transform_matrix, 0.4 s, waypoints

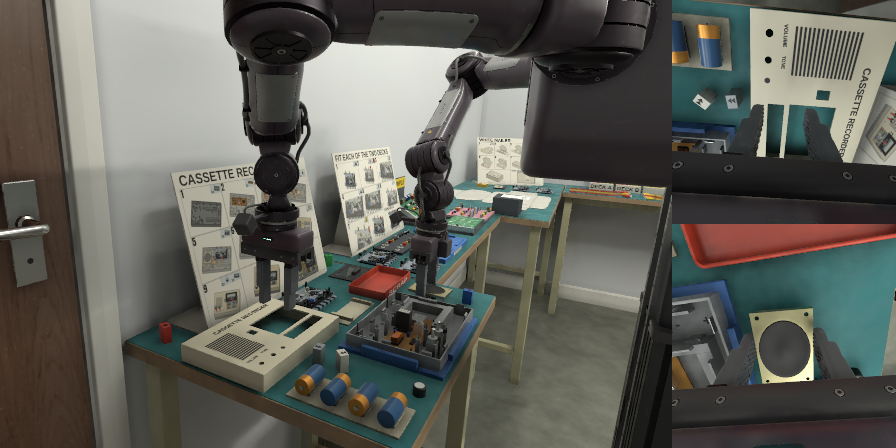R 326 -170 815, 0 0 -100, -7 -100 0, 55. L 467 200 886, 0 0 -100, 100 -1 0, 39. Base. Camera 63 758 1183, 46 -86 -24, -88 -48 3
right matrix: 0.998 -0.066 -0.004 0.326 -0.066 -0.998 0.004 -0.170 -0.004 -0.003 -1.000 0.815; gripper: 0.055
left matrix: 0.013 1.000 0.000 0.467 1.000 -0.013 0.000 0.200 0.000 0.000 -1.000 0.886; gripper: 0.039
base: 0.000 0.000 0.000

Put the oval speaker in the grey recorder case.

right matrix: 0.999 -0.052 -0.004 0.321 -0.052 -0.999 0.006 -0.117 -0.004 -0.006 -1.000 0.869; gripper: 0.045
left matrix: 0.012 1.000 0.001 0.466 1.000 -0.012 -0.001 0.199 -0.001 0.001 -1.000 0.887
